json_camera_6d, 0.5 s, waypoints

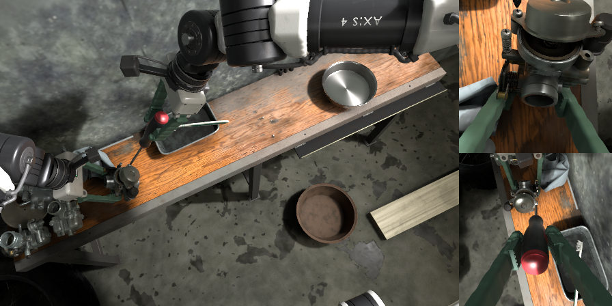R -149 -54 638, -49 45 75, -31 -89 33, 26. L -302 89 819, 39 27 88, 21 91 -37, 42. Camera 805, -5 -37 -93
{"right": {"position": [-0.149, -0.054, 0.638], "rotation": [-0.812, 0.071, -0.580, -0.311, -0.892, 0.327], "gripper": 0.026}, "left": {"position": [-0.302, 0.089, 0.819], "rotation": [0.898, -0.328, -0.294, 0.210, 0.905, -0.369], "gripper": 0.042}}

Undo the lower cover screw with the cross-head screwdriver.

{"right": {"position": [-0.151, -0.055, 0.636], "rotation": [-0.681, -0.733, -0.005, 0.544, -0.510, 0.666], "gripper": 0.000}, "left": {"position": [-0.302, 0.090, 0.823], "rotation": [0.898, -0.330, -0.292, 0.211, 0.904, -0.372], "gripper": 0.033}}
